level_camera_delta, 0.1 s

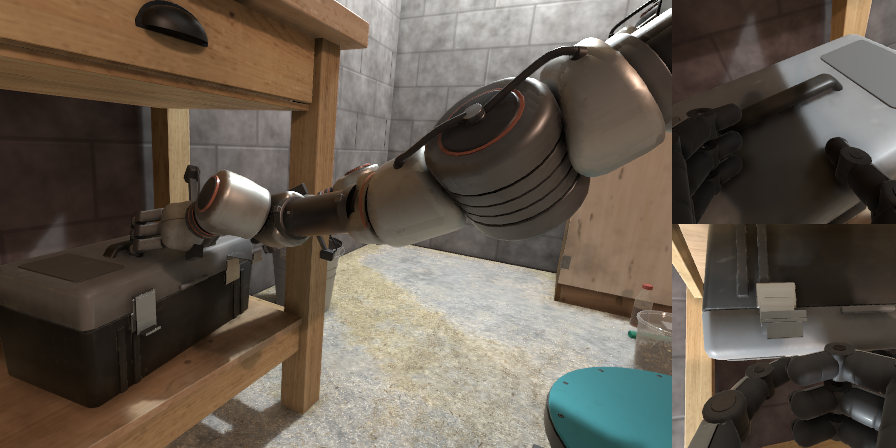R -139 193 734, -85 50 19, -22 0 -98, 0, tips 0 0 145, 23 11 109, 0 11 108, -23 11 109. L -286 187 651, -66 42 62, 74 22 64, 65, tips 0 42 145, 23 -41 147, 0 -41 147, -23 -41 147. Base. Camera 389, 1 21 98, 100 -6 0

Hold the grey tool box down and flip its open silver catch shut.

R487510502500500500500t500500500i500500500m500500500r500500500 L502515499500500500501t500501500i500500500m500500500r500500500 B500500500
